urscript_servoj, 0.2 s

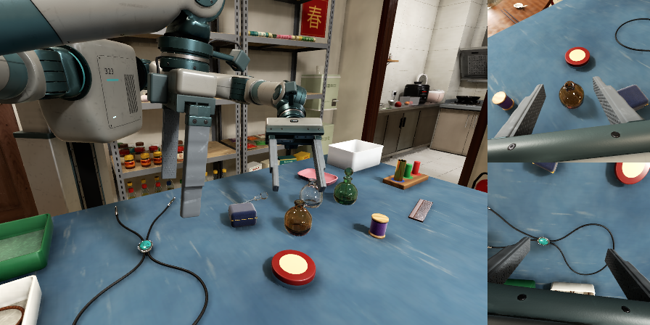R joints 94 70 -80 114 99 -110 -169, 475 -447 141, -12 -7 -99, 56 -83 -1, 128. L joints 82 0 -86 68 102 -41 154, 670 -303 92, 7 -79 -60, -100 -8 0, 81. Torso joints 592. Camera 615 -776 299, -11 94 -33, 99 12 0
servoj([1.6375, 1.2291, -1.3883, 1.9889, 1.7226, -1.9172, -2.9489]) # right
rq_move(0) # right
servoj([1.4382, -0.0039, -1.5080, 1.1954, 1.7815, -0.7074, 2.6822]) # left
rq_move(94) # left
set_torso([0.592])

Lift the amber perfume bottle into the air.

servoj([1.4208, -0.0206, -1.5165, 1.1735, 1.7687, -0.6926, 2.6816]) # left
